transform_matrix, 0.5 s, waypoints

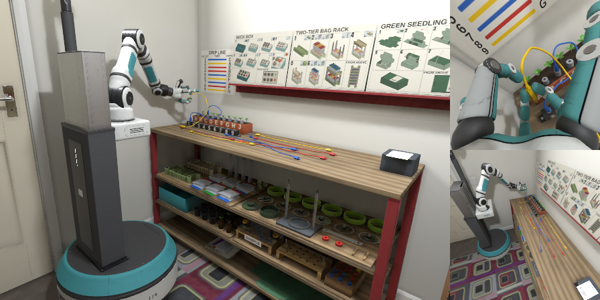R 721 234 989, 94 -26 -23, -24 -3 -97, 22, tips 0 -19 133, 113 -36 129, 12 15 133, -12 15 133, -113 -37 129. Base. Camera -622 -1312 1173, 71 65 -27, 68 -74 2
matrix: -0.244 -0.241 0.939 0.721 -0.966 -0.029 -0.258 0.234 0.089 -0.970 -0.226 0.989; gripper: 0.022; thumb: 0.000 -0.019 0.133; index: 0.113 -0.036 0.129; middle: 0.012 0.015 0.133; ring: -0.012 0.015 0.133; little: -0.113 -0.037 0.129
base: 0.000 0.000 0.000

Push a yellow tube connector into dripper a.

matrix: -0.247 -0.155 0.957 0.804 -0.965 -0.047 -0.257 0.242 0.085 -0.987 -0.138 0.943; gripper: 0.007; index: 0.113 -0.037 0.128; middle: -0.006 0.013 0.124; ring: 0.005 0.014 0.126
